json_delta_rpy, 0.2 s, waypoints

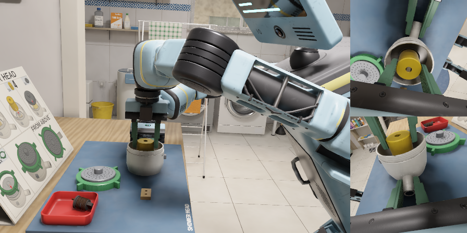R 533 -79 878, -10 90 -42, 99 11 -1, 21. L 526 -10 940, 0 0 -100, -99 -10 0, 47. Base. Camera 403 846 1254, 5 -96 -26, -100 -7 6

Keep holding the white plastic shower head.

{"right": {"position": {"x": 0.1, "y": -0.1, "z": 0.2}, "rotation": {"roll": 0.0, "pitch": -0.1, "yaw": 0.0}, "grip": 0.00}, "left": {"position": {"x": 0.1, "y": 0.1, "z": 0.0}, "grip": 0.53}, "base": {"forward": -0.1, "left": 0.0, "turn_left": 0.0}}
